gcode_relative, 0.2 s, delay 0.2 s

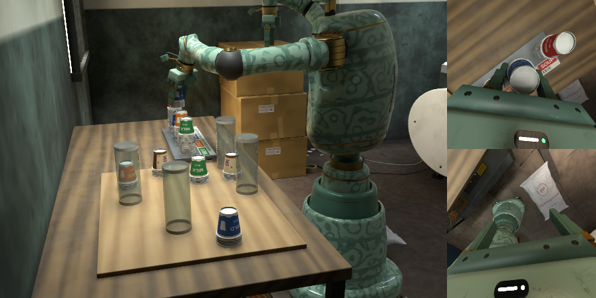R 350 -264 327, 0 0 -100, 0 -100 0, 110. L 620 165 165, 32 -12 -94, -33 -94 0, 55. Base. Camera 22 1720 519, 25 -92 -31, -97 -26 -2

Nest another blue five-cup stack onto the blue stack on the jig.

T2 G91 G1 X0.2 Y0.0 Z-28.2 A0.0 B0.0 C0.0 S52.9
